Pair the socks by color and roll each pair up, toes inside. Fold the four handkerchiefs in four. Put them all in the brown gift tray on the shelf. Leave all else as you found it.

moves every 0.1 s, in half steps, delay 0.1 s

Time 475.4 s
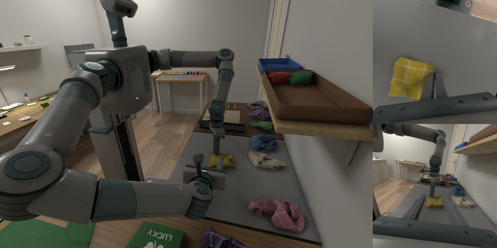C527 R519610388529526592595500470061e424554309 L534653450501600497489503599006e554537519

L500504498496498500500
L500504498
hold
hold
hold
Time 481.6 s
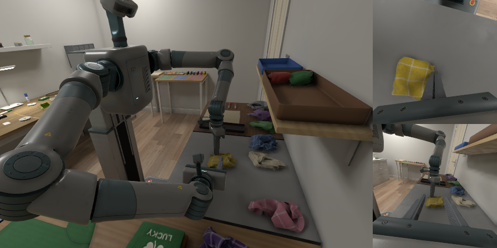C527 R519610388529526592595500470061e424554309 L534652449501600494487506599002e554537521

L498430498508490501500
L498422496508486501500
L500416494506478502500e497442492
L499416492504472502500e496442494
L501414488502468502500e494442496
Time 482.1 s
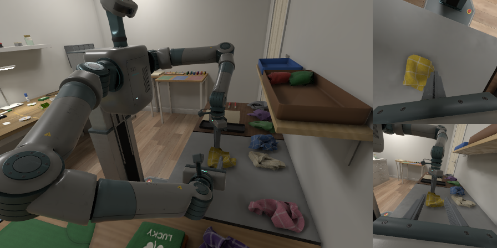C527 R519610387529526592595500470061e424554309 L535637448500600499477501597002e554525519

L501416488500466500500
L501414488500466500500
L501414488500466500500
L501416488500464500500
L501416488500464500500
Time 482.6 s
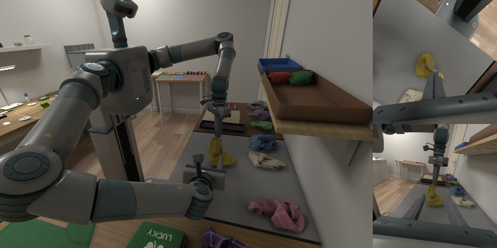C527 R518610387529526592595500470061e424555309 L535618444500600500452500588002e552513520

L501416490500464500500
L501416492500464502500e486444499
L502414496500462500500e486446505
L502414498500460500500e484444505
L502416498500460500500e484450507
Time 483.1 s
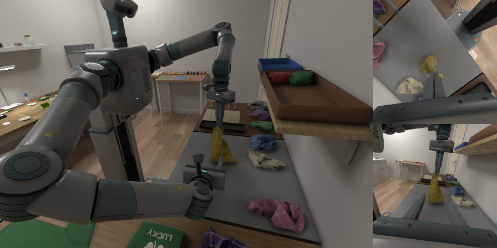C527 R519610387529526592595500470061e424554309 L536599442500600500429500571002e549501521

L502414498500460500500e480446505
L502416498500460500500
L502414500500460500500
L502414500500460500500
L504416500500462500500
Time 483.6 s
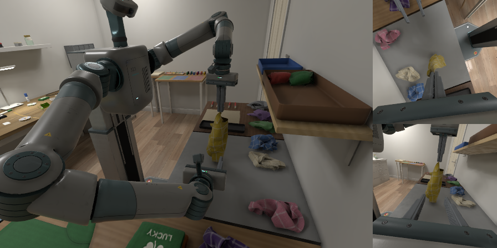C527 R518610387529526592595500470061e424554309 L537581441500600500411500546002e544489523

L502422500500464500500
L502432500500468500500e480460501
L500448500500476500500e484470499
L500464500500484500500e488480497
Le496494496
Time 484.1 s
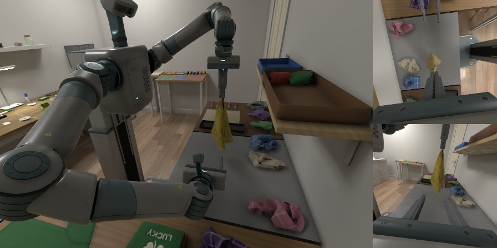C527 R518610388529526592595500470061e424554309 L537566440500600500403500523002e540480524

hold
L498498504
hold
hold
hold
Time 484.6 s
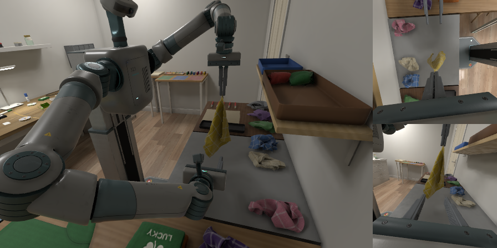C527 R519610388529526592595500470061e424554309 L537564440500600500402500521002e539480524

hold
hold
hold
hold
hold
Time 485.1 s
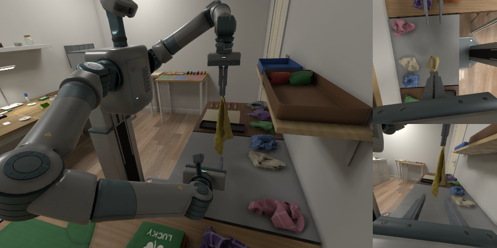C527 R519610388529526592595500470061e424554309 L537564440500600500402500521002e539480524

hold
hold
hold
hold
hold
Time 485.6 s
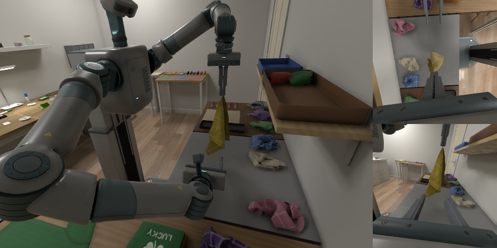C527 R519610388529526592595500470061e424554309 L537564440500600500402500521002e540480524

hold
hold
hold
hold
hold
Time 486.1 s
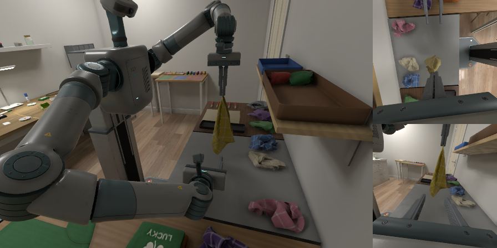C527 R519610388529526592595500470061e424554309 L537564440500600500402500521002e540480524

hold
hold
hold
hold
hold
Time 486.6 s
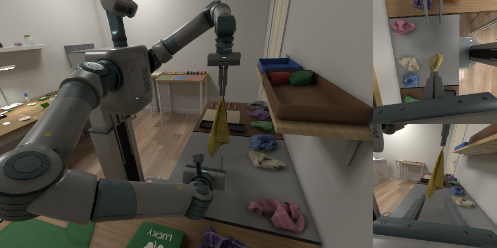C527 R519610388529526592595500470061e424554309 L537564440500600500402500521002e540480524

hold
hold
hold
hold
hold
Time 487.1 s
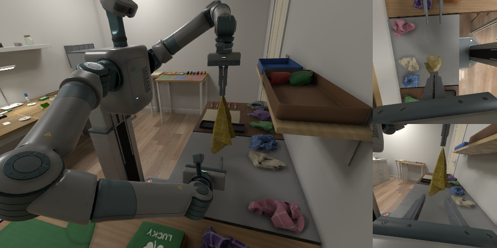C527 R519610388529526592595500470061e424554309 L537564440500600500402500521002e540480524

hold
hold
hold
hold
hold
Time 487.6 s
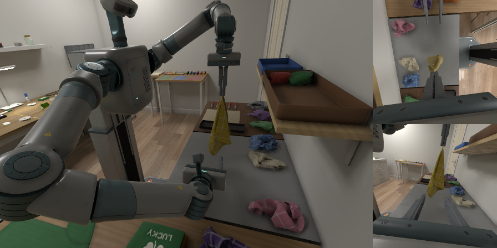C527 R519610388529526592595500470061e424554309 L537564440500600500402500521002e540480524

hold
hold
hold
hold
hold
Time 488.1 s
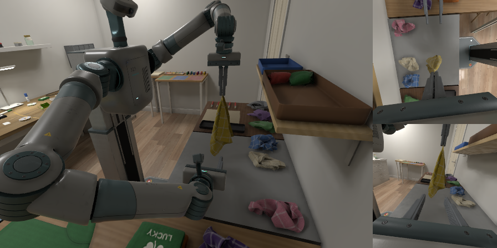C527 R519610388529526592595500470061e424554309 L537564440500600500402500521002e540480524

hold
hold
hold
hold
hold
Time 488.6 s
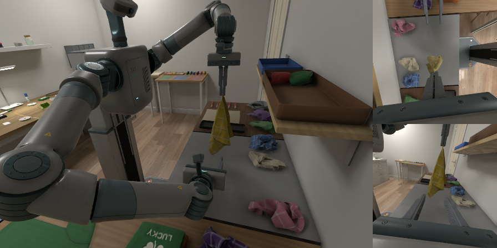C527 R519610388529526592595500470061e424554309 L537564440500600500402500521002e540480524

hold
hold
hold
hold
hold
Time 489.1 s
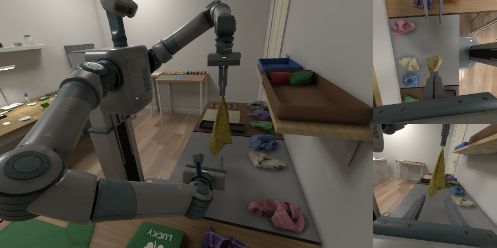C527 R519610388529526592595500470061e424554309 L537564440500600500402500521002e540480524

hold
hold
hold
hold
hold
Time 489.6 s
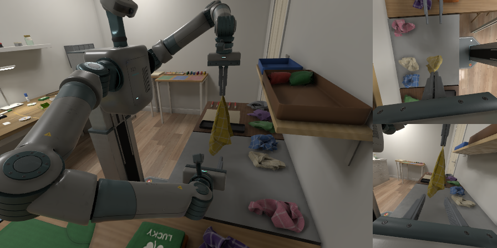C527 R519610388529526592595500470061e424554309 L537564440500600500402500521002e540480524

hold
hold
hold
hold
hold
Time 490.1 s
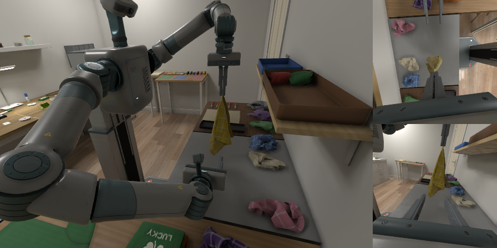C527 R519610388529526592595500470061e424554309 L537564440500600500402500521002e540480524

hold
hold
hold
hold
hold
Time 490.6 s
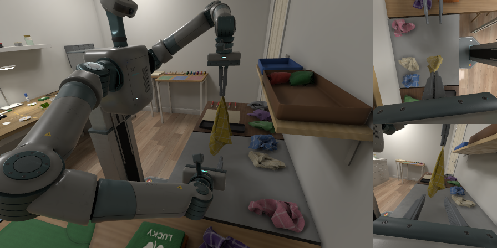C527 R519610388529526592595500470061e424554309 L537564440500600500402500521002e540480524

hold
hold
hold
hold
hold
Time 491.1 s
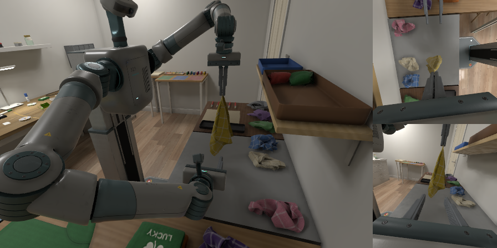C527 R519610388529526592595500470061e424554309 L537564440500600500402500521002e540480524

hold
hold
hold
hold
hold
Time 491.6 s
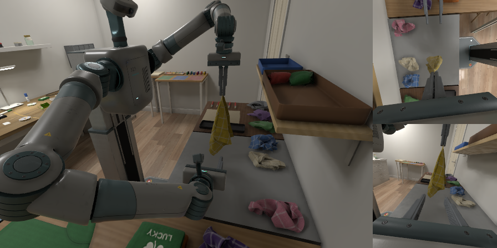C527 R519610388529526592595500470061e424554309 L537564440500600500402500521002e540480524

hold
hold
hold
hold
hold
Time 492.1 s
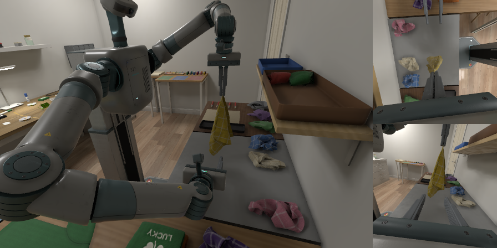C527 R519610388529526592595500470061e424554309 L537564440500600500402500521002e540480524

hold
hold
hold
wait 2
L498498502500498500500
R500498504500500500497 L498498502500496500500
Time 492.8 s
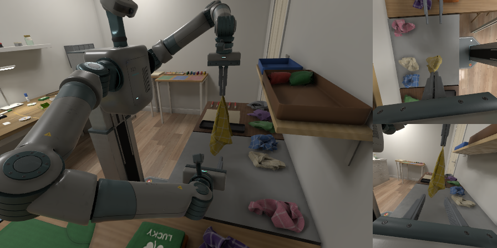C527 R519610388529526592595500470061e424554309 L537564440500600500402500521002e540480524

R501498508 L498498504500492500500
R503498510 L496498504500488500500
R503498512 L494498504500484500500
R503498514 L494498504500482500500
R503498518 L492498505500476500500
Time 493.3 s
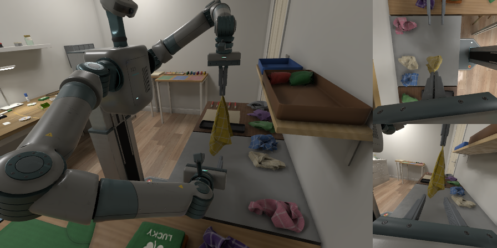C527 R519610389529526592595501470058e425555310 L537564441500600500401500513002e539479524

R505500520500500500497 L492498505500472500500
R508500522 L492498505498470500500
R508500524 L492498505498468500500
R508498524 L490498505500466500500
R508498526 L490498507500466500500e487482493
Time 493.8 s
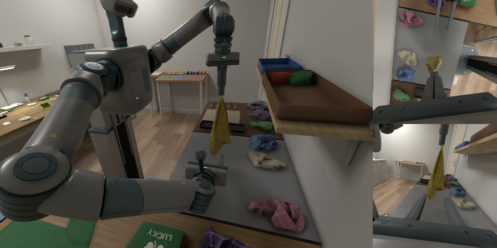C527 R521610392529526592595501470055e427556310 L536564441500600500400500494002e538477524

R508500524 L490496505500466500500
R508500524500500500496 L490496505500466500500
R508500524 L490498507500466500500
R508498524 L490498507500466500500
R508500524 L492496505500466500500
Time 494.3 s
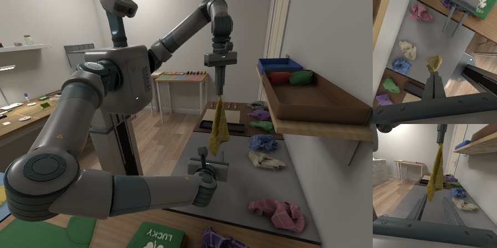C527 R523610398528526592595501470051e431557311 L534564442500600500406500466002e535472524

R508500524500500498497 L490496505500466500500
R508500524 L490498505500466500500
R508498524 L490498505500466500500
R508498524 L490498505500466500500
R508500524 L490498507500466500500
